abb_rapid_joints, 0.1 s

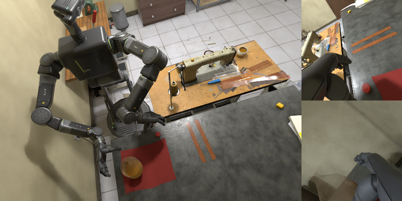R joints 77 19 -117 80 -37 -60 -137, 635 3 152, 59 81 7, 81 -59 3, 96, tips 15 -22 117, 21 115 118, 4 116 120, -13 117 116, -28 114 96. L joints 109 27 -124 89 84 -96 159, 514 259 141, 16 2 -99, 15 -99 0, 96, tips 15 12 123, 21 -106 124, 4 -106 125, -13 -107 122, -28 -104 102. Torso joints 350. Camera 862 275 1039, -51 1 -86, 25 96 -14
T_ROB_R: MoveAbsJ [77.4,19.4,-117.5,80.5,-36.9,-60.2,-137.0], vmax, fine, tool0;
T_ROB_R: g_MoveTo 96.0;
T_ROB_R: Set_thumb [15.1,-21.8,117.4];
T_ROB_R: Set_index [20.9,115.1,118.4];
T_ROB_R: Set_middle [4.0,116.0,119.6];
T_ROB_R: Set_ring [-12.5,116.5,116.2];
T_ROB_R: Set_little [-28.1,113.5,95.6];
T_ROB_L: MoveAbsJ [108.7,27.3,-124.4,89.3,84.3,-95.6,159.1], vmax, fine, tool0;
T_ROB_L: g_MoveTo 96.0;
T_ROB_L: Set_thumb [14.7,12.2,122.5];
T_ROB_L: Set_index [21.4,-106.1,123.9];
T_ROB_L: Set_middle [4.2,-106.1,125.1];
T_ROB_L: Set_ring [-12.7,-106.9,121.9];
T_ROB_L: Set_little [-28.3,-104.3,102.3];
Set_torso [349.6];

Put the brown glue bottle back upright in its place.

T_ROB_R: MoveAbsJ [78.7,25.3,-118.2,85.3,-39.3,-59.7,-135.7], vmax, fine, tool0;
T_ROB_R: Set_thumb [15.1,-21.9,117.1];
T_ROB_R: Set_index [21.0,115.3,117.9];
T_ROB_R: Set_middle [4.0,116.4,119.6];
T_ROB_R: Set_little [-28.5,114.0,95.2];
T_ROB_L: MoveAbsJ [113.7,29.6,-123.8,96.3,79.3,-94.1,158.4], vmax, fine, tool0;
T_ROB_L: Set_thumb [14.7,12.4,122.5];
T_ROB_L: Set_index [21.4,-106.3,123.8];
T_ROB_L: Set_middle [4.2,-106.4,125.1];
T_ROB_L: Set_ring [-12.6,-106.9,122.0];
T_ROB_L: Set_little [-28.3,-104.1,102.5];
